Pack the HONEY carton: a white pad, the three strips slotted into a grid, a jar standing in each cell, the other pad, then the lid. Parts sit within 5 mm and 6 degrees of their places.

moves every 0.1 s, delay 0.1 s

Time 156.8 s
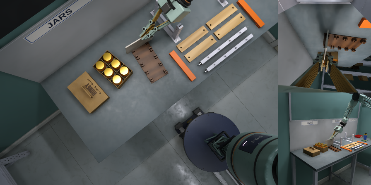C584 R507737349438569462552500415004e586578326

R500468499499500500500
R497474497494503500500
R495482495489507501500
R492488491486510502500
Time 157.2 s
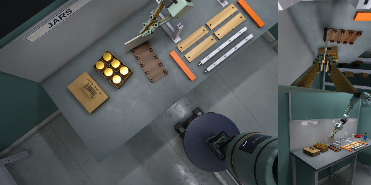C584 R506727348437568462549496413004e587571323

R490491487484511503500
R488493485484511503500
R487496485484511502500
R488497485485510502500
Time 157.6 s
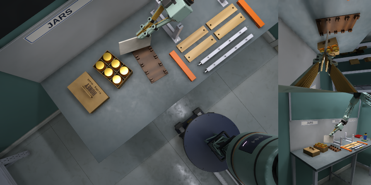C584 R501723342428556459533475409004e587573324

R488498484485510502500
R488499484485511502500
R487499484485511503500
R488499485485511502500
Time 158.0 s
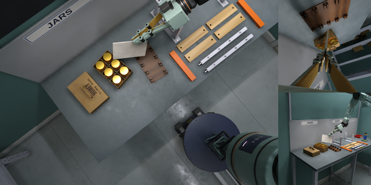C584 R496722336422547460521458411004e586575324

R488500485484511502500
R488501484484511502500
R487501485485511502500
R488502485485510502500
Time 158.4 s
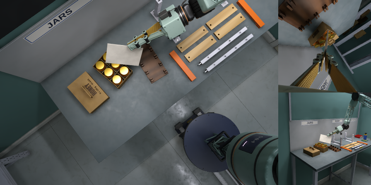C584 R491722329414537464507439421004e582579325

R488503484485510502500
R488506485485511502500
R489508486485511502500
R490509487485511502500
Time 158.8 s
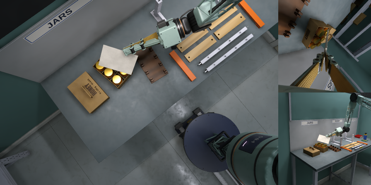C584 R486724323408528471497424436004e577585325

R490511488485511502500
R491514489485511502500
R493516491485511502500
R495518493485511502500
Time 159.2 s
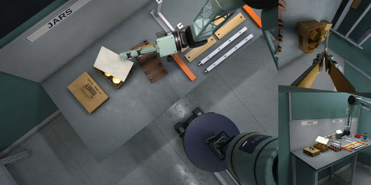C584 R482729318404520481490411455004e570593324

R496518495486511502500
R498517497487510502500
R498515498489508501500
R499511499492506501500
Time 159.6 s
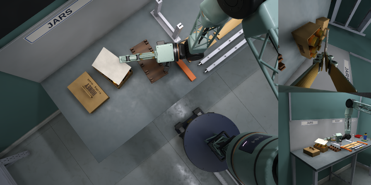C584 R480737316401515492487404476004e563604324

R500508500495504500500
R500504500497503500500
hold
hold
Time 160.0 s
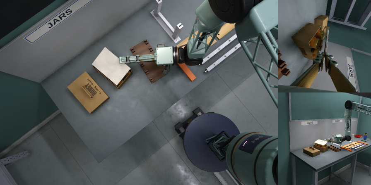C584 R480739316401514497487402484004e560609324

hold
R500505500500499500500
R500509500500498500500
R500509500
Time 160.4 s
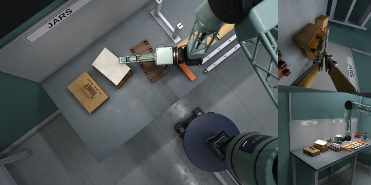C584 R480741316401514496486402484004e560610324

R501506500
R500503500
R500501500500500500510
hold
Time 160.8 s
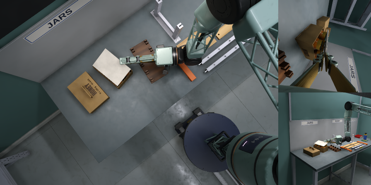C584 R480743316401514495487402484004e560613325

hold
hold
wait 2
R500506500
R500512500
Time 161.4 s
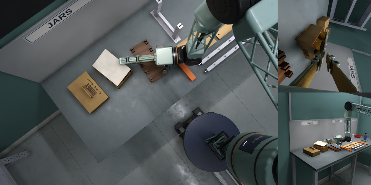C584 R480743316401514495487402484016e561613325

R501513502
R503510504
R509505510
R513499516501501499512
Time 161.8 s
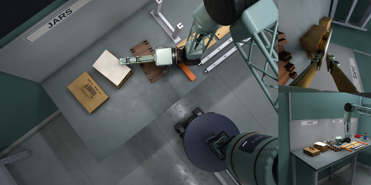C584 R481748317401514495487402484016e562618327

R510487511505501495500
R500476501509501491500
R490470491511502488500
R484471486513502487500
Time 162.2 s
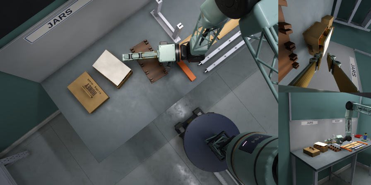C584 R484743321402519497482404477028e565609327

R479476481514502486500
R475481477514502486500
R473488474514502486500
R472493473514503486500
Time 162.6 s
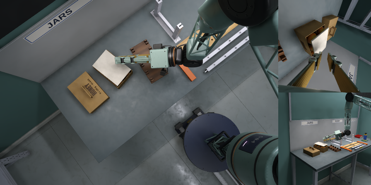C584 R476733314407537505464415460028e555584309

R472497473514503486500
R471499473514503486500
R471501473514503486500
R471503473514503486500
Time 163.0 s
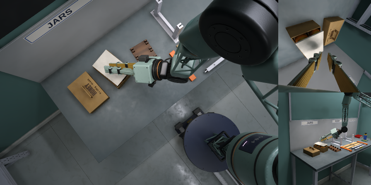C584 R463731302417553518447436445028e537568279

R472504473514504486500
R472504473514504486500
R471504473515504486500
R471505473515503486500
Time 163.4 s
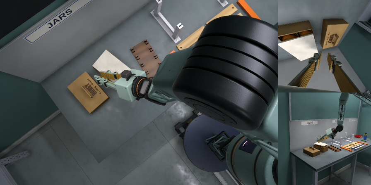C584 R451733291428562532435458436028e525563253

R473506473514503487500
R474505474514504487500
R476506476513504488500
R478507478511503489500
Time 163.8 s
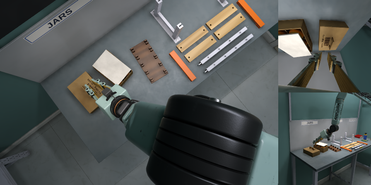C584 R441734282440566545429481432028e517564236

R484508484509502492500
R490507489507501495500
R495505495504501497500
hold
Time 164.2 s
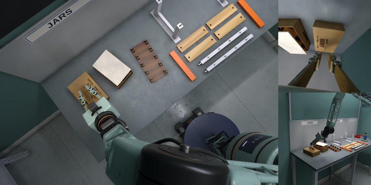C584 R434738275449566555426499433028e511569222

hold
hold
R499509503500500501500
R497519506
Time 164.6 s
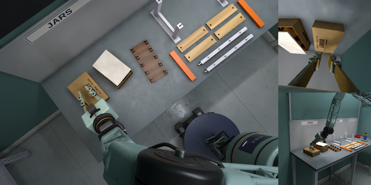C584 R433738275451566556425501434028e510569220

R495525507
R495523506500500500472
R497515504
R499509502
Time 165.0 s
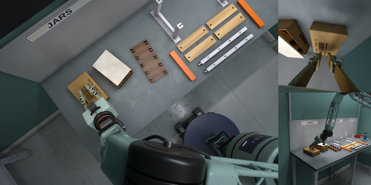C584 R431747277450566556425500434028e506578223

hold
hold
hold
hold
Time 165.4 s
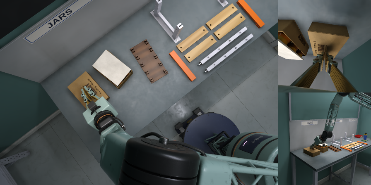C584 R431749278450566556425500434004e505580224

R500487499
R500474500
R502461501500499499500
R504456504500498499500
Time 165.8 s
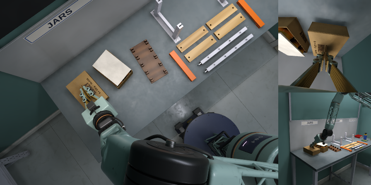C584 R431742278450566556425500433004e507575223

R511453511500497498500
R519453519500496498500
R527464528500496498500
R534476535500496498500
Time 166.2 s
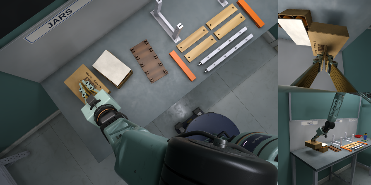C584 R437722283448567554429502430004e519557226

R538489539500496499500
R540497541500496499500
R537502538500497499500
R533505532501498498500
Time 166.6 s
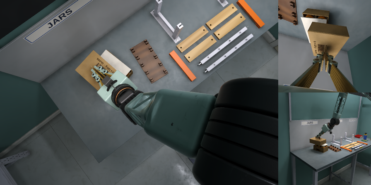C584 R453718299446568550434503425004e530548241

R524506523501498498500
R515508515
R506506507
hold
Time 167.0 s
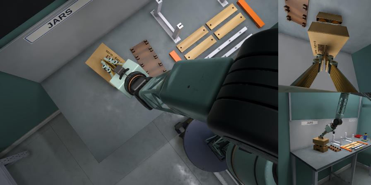C584 R462721308446568549436504423004e535549252

R500499500
hold
hold
R500500500
R499506500
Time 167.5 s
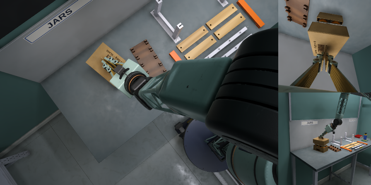C584 R462721308446568549436505424004e535549253

R498515501500500499500
R498522501
R499523500
R501517500
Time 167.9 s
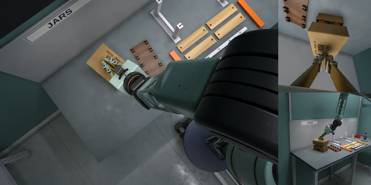C584 R462726309447569549436505424004e532553254

R504511500
R505508500499500501500
R505508501499500502500
R503511501499500503500
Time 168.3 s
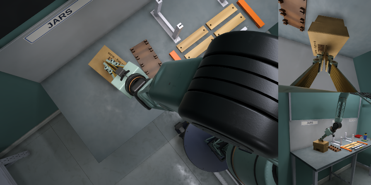C584 R463732309446569549436505424004e529558256

R503513501499500504500
R501512500499500504500
R500510500
R500507500
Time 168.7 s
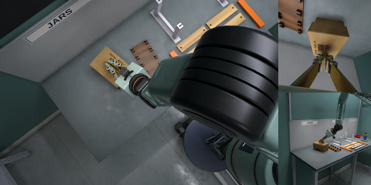C584 R464737309443566548435500424004e527565260

hold
R500501500500500500518
hold
hold
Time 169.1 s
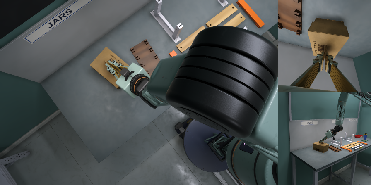C584 R464739309443566548435500424011e526566261

hold
hold
hold
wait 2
R500483500
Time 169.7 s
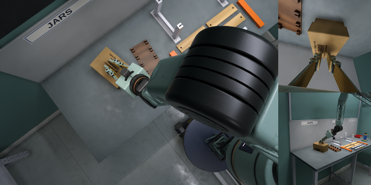C584 R464739309443566548435500424024e526566261

R501465499500500500540
R507454495500500500540
R514457490499500499540
R523463483500500499540
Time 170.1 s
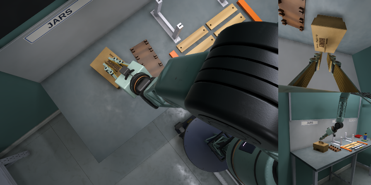C584 R465727308442566548435500424024e532555257

R531469477500500500537
R532477475
R530485478
R523493483
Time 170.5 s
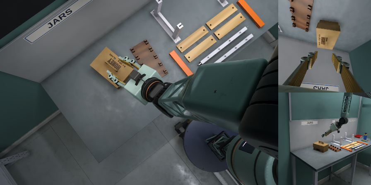C584 R478712298442566548436499424070e543538249

R516500488500500499500
hold
R503501498
hold
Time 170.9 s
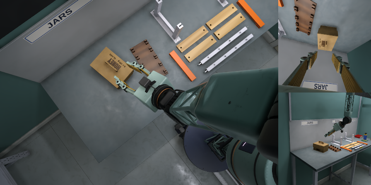C584 R484711294442566548436500423070e543538248

R500500500
hold
hold
hold
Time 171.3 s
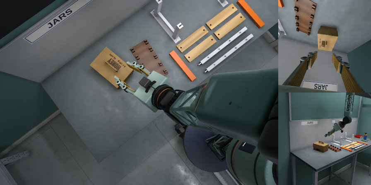C584 R484711294443566548436500424070e543537248

hold
hold
hold
hold
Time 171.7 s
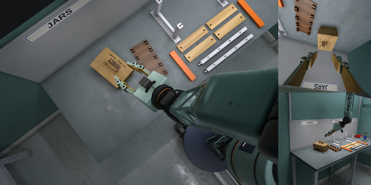C584 R484711294443566548436500424070e543537248

hold
hold
hold
hold
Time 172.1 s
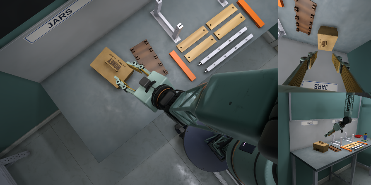C584 R484711294443566548436500424070e543537248

done
